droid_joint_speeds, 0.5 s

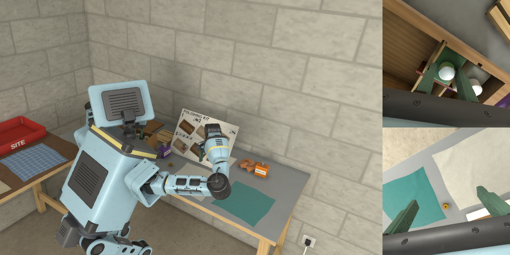R joints 145 66 -81 116 112 -112 55, 411 -329 193, 0 0 -100, 1 100 0, 110. L joints 134 66 -84 127 103 -100 -76, 405 291 97, 1 0 -100, 66 -75 1, 36. Torso joints 327. Base. Camera -644 -1161 1137, 64 60 -48, 70 -71 6

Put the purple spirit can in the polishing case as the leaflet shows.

[0.00, 0.00, 0.00, 0.00, 0.00, 0.00, 0.00, 0.00, 0.12, -0.07, 0.12, -0.11, 0.18, -0.17, 0.04, 0.63, 0.000, 0.000, 0.000, 0.000]
